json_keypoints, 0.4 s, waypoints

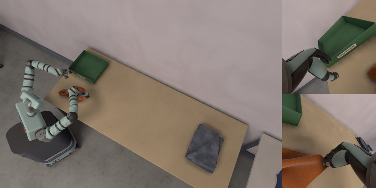R 616 -19 878, 0 0 -100, 92 -40 0, 0, tips 14 32 106, 18 44 106, 3 44 106. L 574 271 947, -3 -2 -100, -80 -60 3, 40, tips 13 -13 104, 18 -66 105, 4 -66 105. Base. Camera 572 -1040 2741, 26 36 -90, 83 -55 2
{"right": {"points": [616.8, -19.1, 998.1, 607.2, -15.3, 878.1, 625.6, -23.3, 878.0], "thumb": [13.9, 31.9, 105.6], "index": [17.5, 43.8, 106.0], "middle": [3.5, 43.9, 106.2]}, "left": {"points": [577.4, 273.4, 1066.5, 550.0, 253.0, 947.5, 598.1, 289.2, 945.5], "thumb": [12.7, -13.0, 104.3], "index": [18.1, -65.8, 105.1], "middle": [3.8, -65.7, 105.4]}, "base": [0.0, 0.0, 0.000]}

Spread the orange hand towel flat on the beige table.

{"right": {"points": [635.9, -18.6, 999.7, 626.2, -16.0, 879.7, 645.7, -20.7, 879.7], "thumb": [16.5, 67.1, 86.9], "index": [15.6, 21.0, 94.0], "middle": [4.3, 31.2, 98.9]}, "left": {"points": [585.7, 265.1, 1049.7, 558.2, 243.1, 931.1, 605.1, 281.0, 928.6], "thumb": [12.8, -12.8, 104.3], "index": [18.0, -65.5, 105.1], "middle": [3.7, -65.6, 105.4]}, "base": [-0.1, 0.2, 0.000]}
